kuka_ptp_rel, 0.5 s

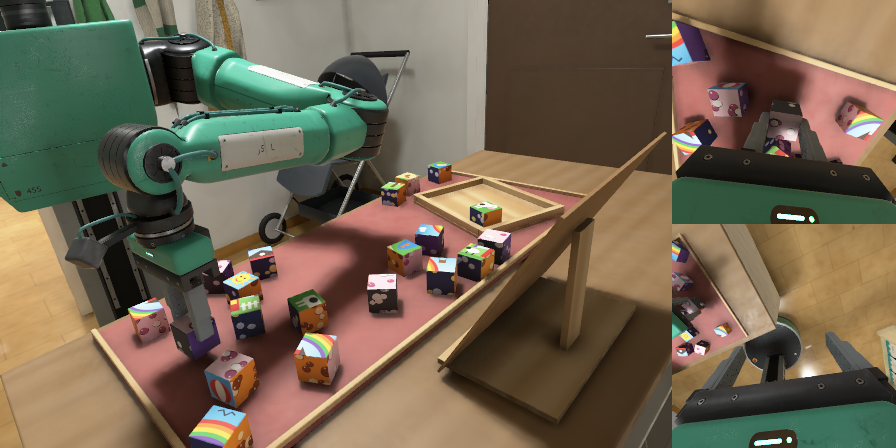R joints 115 45 -89 107 -67 102 -115, 515 -200 330, 0 0 -100, 0 -100 0, 110. L joints 73 30 -75 101 76 -99 0, 569 97 67, 0 0 -100, -93 -36 -1, 39. Torso joints 588. Base. Camera 1077 73 385, -83 38 -41, 46 88 -11

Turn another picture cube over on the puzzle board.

R: PTP_REL {A1 -0.03, A2 -0.01, A3 -0.02, A4 0.07, A5 -0.03, A6 -0.05, A7 0.06}
L: PTP_REL {A1 8.58, A2 6.33, A3 -6.17, A4 4.33, A5 10.52, A6 -2.56, A7 23.35}
L: GRIP(35.2)
